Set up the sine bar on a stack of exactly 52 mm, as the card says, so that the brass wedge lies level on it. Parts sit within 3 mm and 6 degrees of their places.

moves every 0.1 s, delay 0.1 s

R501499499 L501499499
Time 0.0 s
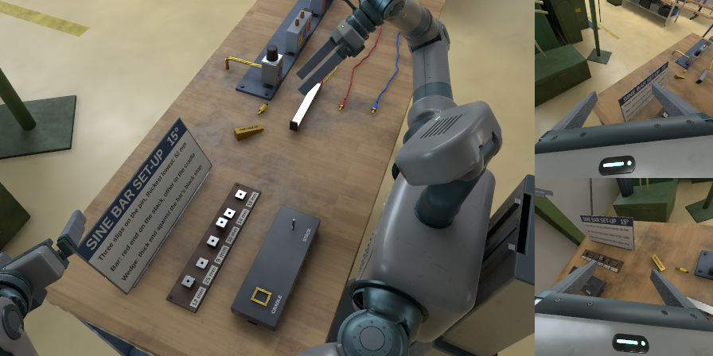C554 R522674448431566471504543590128e619685506 L406658335477560576586476545128e450686242

B498497503
B492490509
R502500500 B484480519
B476470529
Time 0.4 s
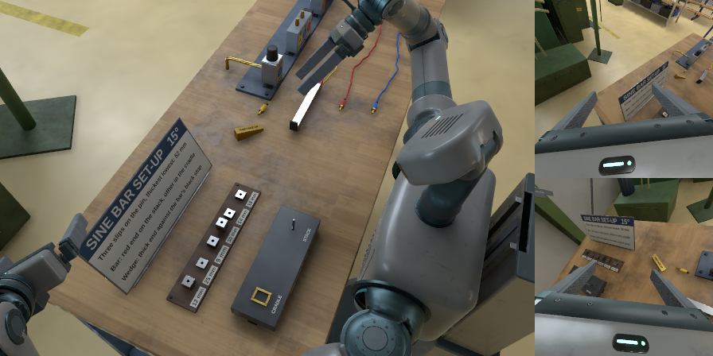C554 R522674448432567470503543590128e619685507 L408659333476560576585476546128e453686242

B469461537
B464454542
B461450547
B460447550
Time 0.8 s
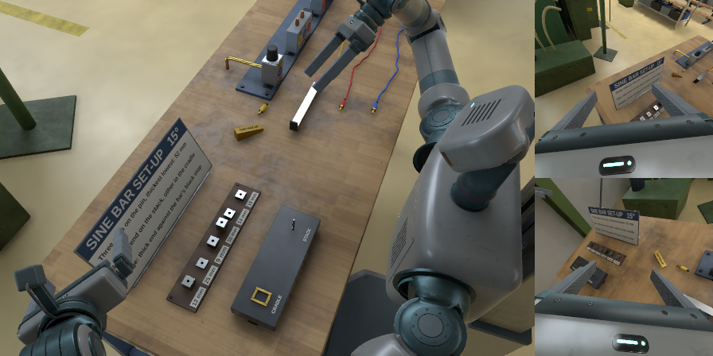C554 R530673451435567463493543590128e619685518 L430658323467560573580476555128e481686238

B460447550
B461449548
B464453545
B469459539
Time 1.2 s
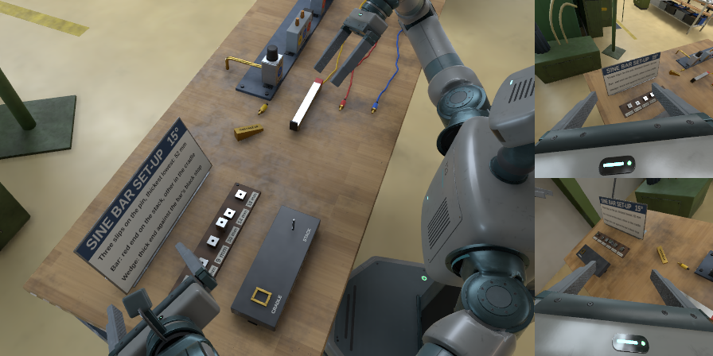C554 R539674455441566454480543588128e617685534 L457658315457560568571476566128e520686237

B475468531
B482477523
B489487513
hold
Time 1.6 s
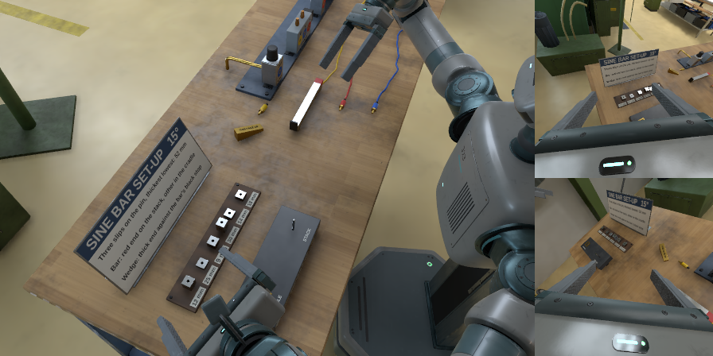C554 R543674459445566449472544586128e614685545 L474658312452560563565477572128e546686240

hold
hold
hold
hold
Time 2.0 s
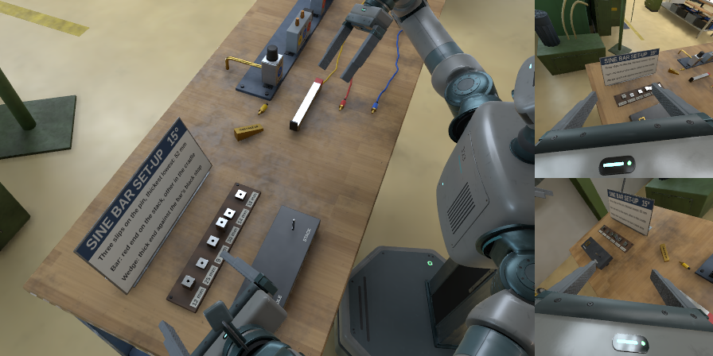C554 R542674458446567449472543586128e614685546 L474658311452560564565476572128e548686240

hold
hold
hold
hold
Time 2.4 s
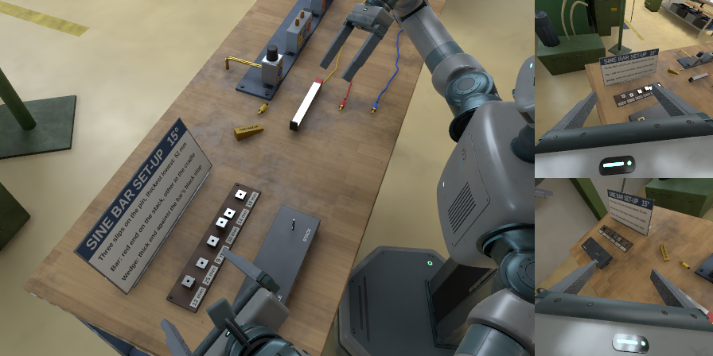C554 R543674458446566449472543586128e614685546 L474658312452560564565476572128e548686240

R500499499
R498498498499499500500
R493498495497498501500
R487497492496496501500e485508497
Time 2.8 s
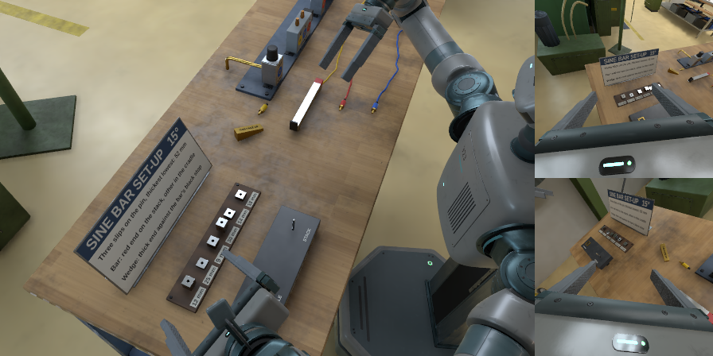C554 R543673458446566448472544585128e613685546 L474658312452560564565476572128e548686240

R480496488494494501500e479512496
R473495484492492502500e471513492
R466494479491491502500e463516490
R460495474490490503500e458517487
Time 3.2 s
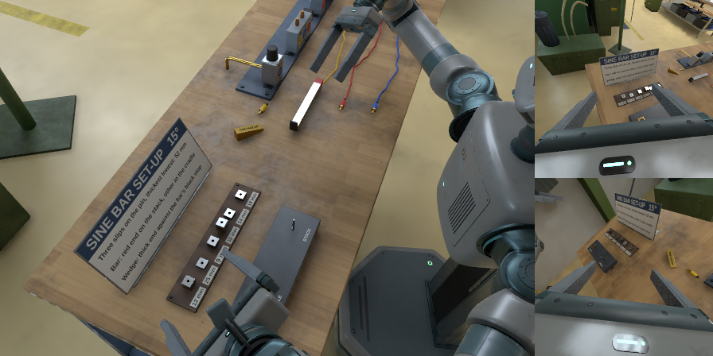C554 R536673454449562441466549580128e608688545 L474658311452560564565476572128e548686240

R454496468490489503500e452517484
R448498463489488503500e448516480
R443500456490488503500e444515477
R439503449490488504500e438513470
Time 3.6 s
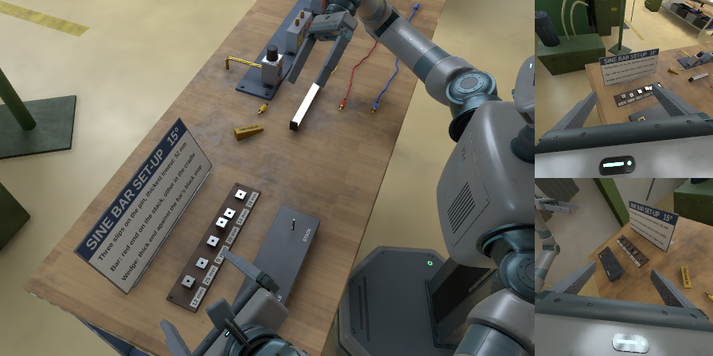C554 R519672443457553427454557568128e590694538 L474658312452560563565476572128e548686240

R437507442492488505500e436511466
R435511434494488505500e434507461
R436516427496488506500e433503455
R437521420498489507500e434499451
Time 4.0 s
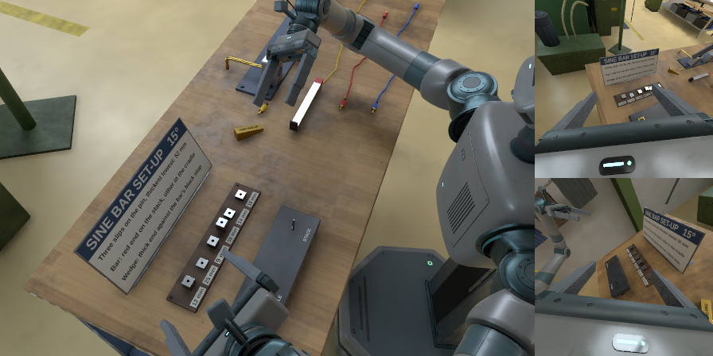C554 R502674427464546419445560558128e575696531 L474658312452560563565476572128e548686240

R440527415501489508500e436493448
R444532412504490509500e438489444
R449536411506490510500e442484442
R454539411508491511500e446482439
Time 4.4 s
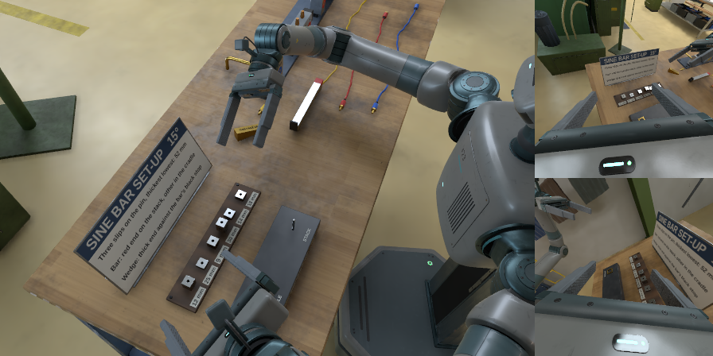C554 R483682402471544415433555551128e555695515 L474658311452560563565476572128e548686240

R459542414510491512500e451479438
R464543420512492514500e456477438
R468543426513492515500e462475440
R472541434514493516500e468475443
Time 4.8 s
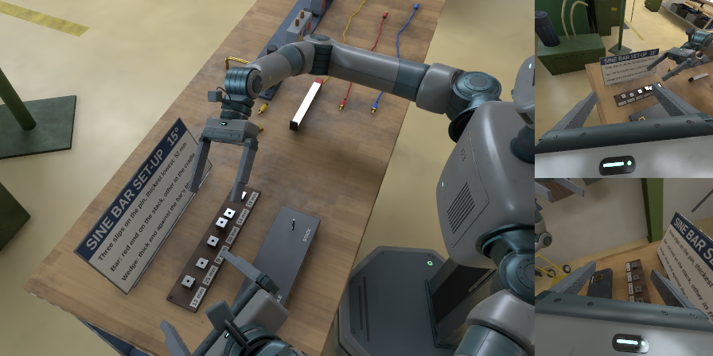C554 R470695375475550417422541548128e539689497 L474658311452560564565476572128e548686240

R475539443514493516500e472476444
R478535451514494515500e477477448
R481531459513494515500e481480453
R483527467512495514500e486482459
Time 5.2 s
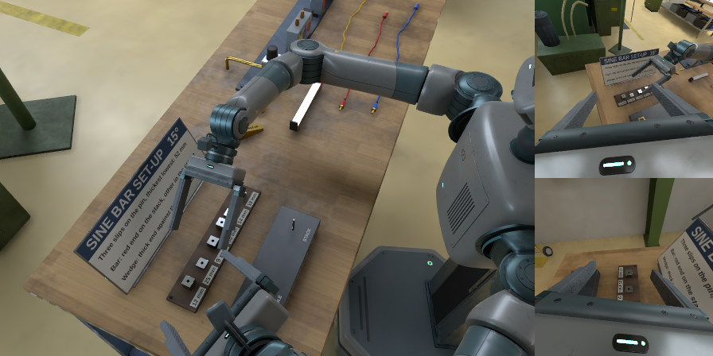C554 R462708357472557423414521546128e529681480 L474658311452560564565476572128e548686240

R486522474510496512500e489484465
R488517481508497510500e491487470
R491511486506498508500e493491476
R495507491504498505500e496496484
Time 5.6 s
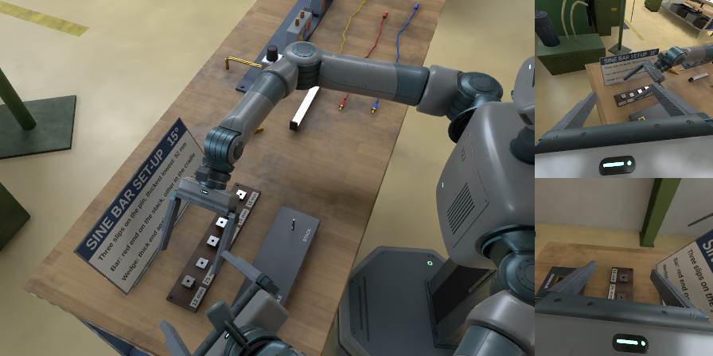C554 R457715348469562428410505543128e526676469 L474658311452560564565476572128e548686240

R498503496503499503500
hold
hold
hold
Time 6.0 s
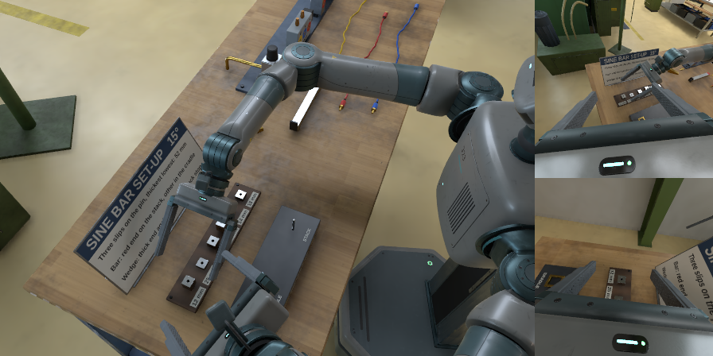C554 R456716347467563430409500542128e525674465 L474658311452560564565476572128e548686240

hold
hold
hold
R503498502
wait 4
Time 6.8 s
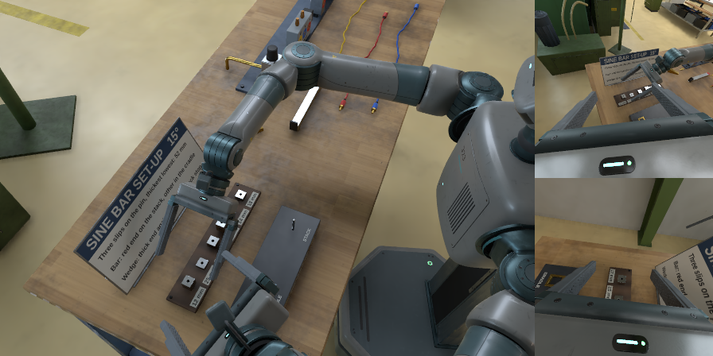C554 R456716347467563430409500542128e525673466 L474658311452560564565476572128e548686240

R501500500500500500460
R500503499500500500460
R500506498499500500460
R499508498499500500460
R499509498499500500460
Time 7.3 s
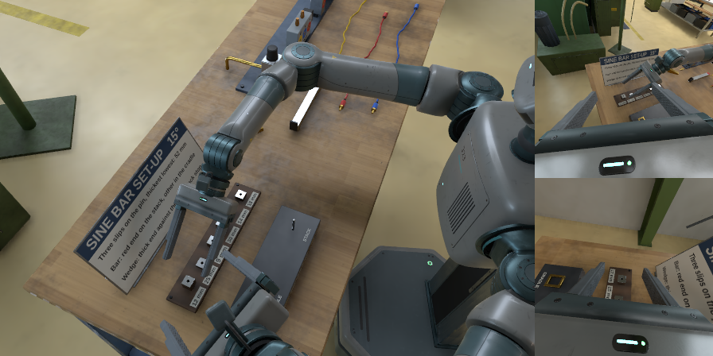C554 R456717346467563430409500542088e525674465 L474658311452560564565476572128e548686240

R499510498500500501460
R499513497500500501478
R499516497
R499521497
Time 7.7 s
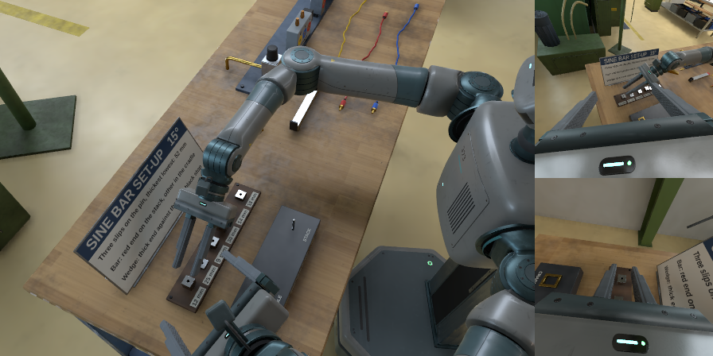C554 R455720345467563429409500542034e524676464 L474658311452560564565476572128e548686240

R499526497
R500530497
R500531496
R500527497
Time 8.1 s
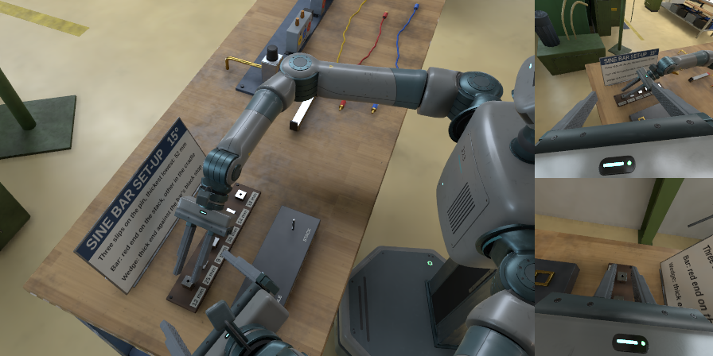C554 R454728344467563429409500542034e524681463 L474658311452560564565476572128e548686240

R500522498
hold
hold
R501501501
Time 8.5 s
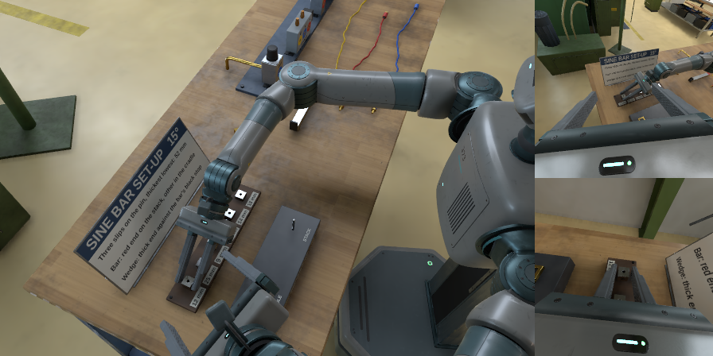C554 R454736343467563429409500542034e524686461 L474658311452560564565476572128e548686240

hold
hold
hold
R501498501500500500466
hold
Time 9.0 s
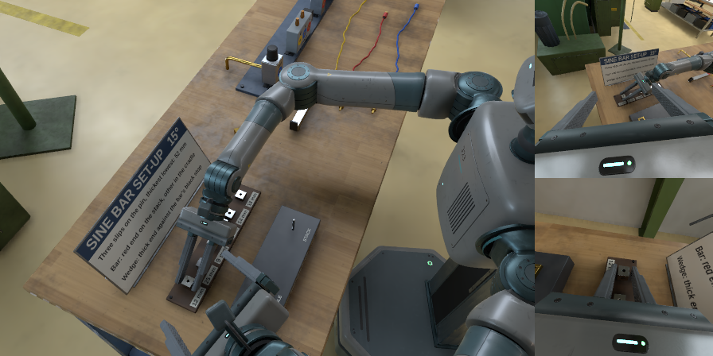C554 R454736343467563429409500542034e524686461 L474658311452560564565476572128e548686240

hold
hold
hold
R502492501
R503484501
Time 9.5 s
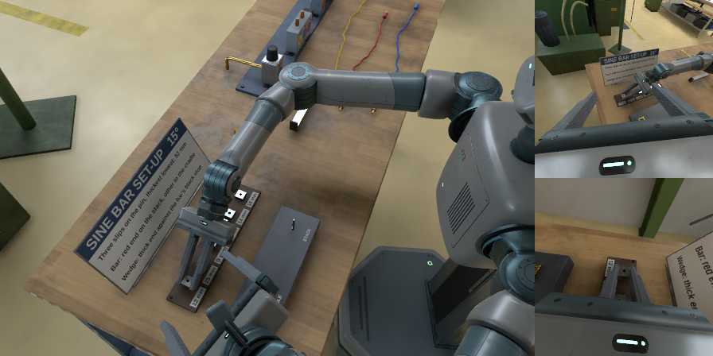C554 R454736343467563429409500542024e524686461 L474658311452560564565476572128e548686240

R507470503
R513459507
R529458516
R545464525e511468540
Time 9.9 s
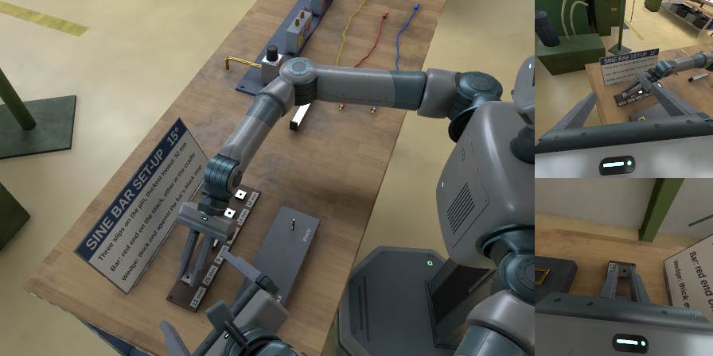C554 R455730344467563429409500542024e524682463 L474658311452560564565476572128e548686240

R558473531
R565479535
R567482536500499499500
R568484536
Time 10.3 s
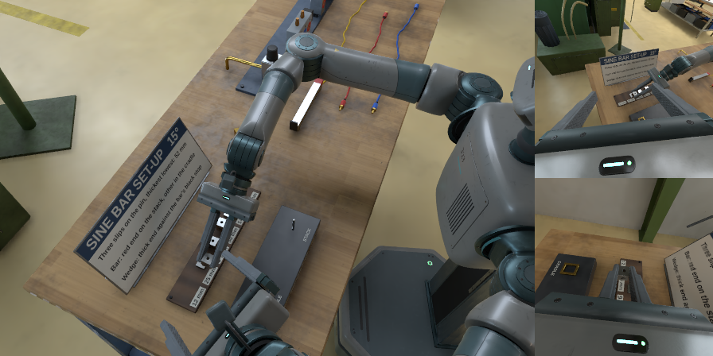C554 R469720352466562430410499543024e528672476 L474658311452560564565476572128e548686241

R569484536
R569484536e525490545
R569484536e527491546
R568485536500499499500e528490543
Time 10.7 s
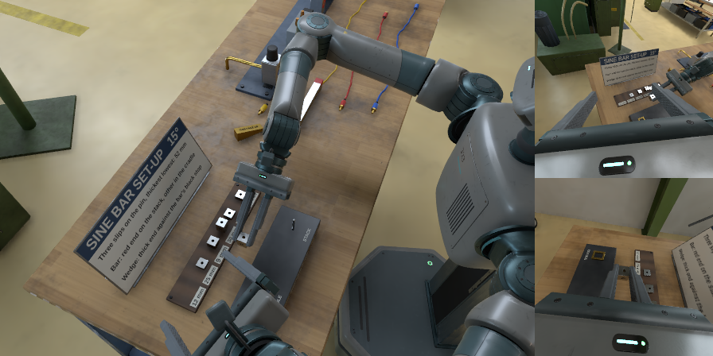C554 R490715362467563429409499542024e536669492 L474658311452560564565476572128e548686241

R565488534e528493541
R559492531e526497535
R546499524e520502527
R531504516e513506518
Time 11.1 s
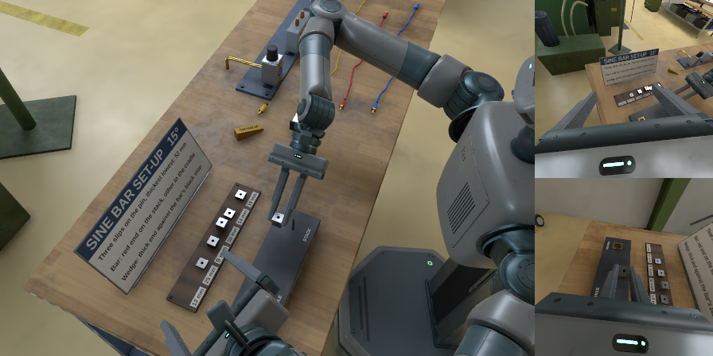C554 R509711373467563429409500542024e544666504 L474658311452560564565476572128e548686240

R518506509500499500500e507506509
hold
hold
hold
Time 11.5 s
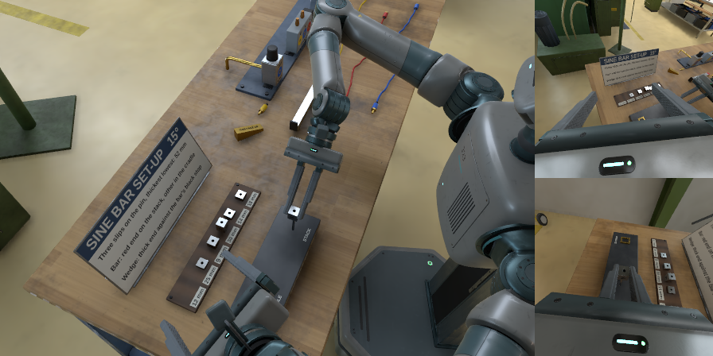C554 R517712377468563429409500541024e547667509 L474658311452560564565476572128e548686240

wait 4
R500500500
hold
hold
hold
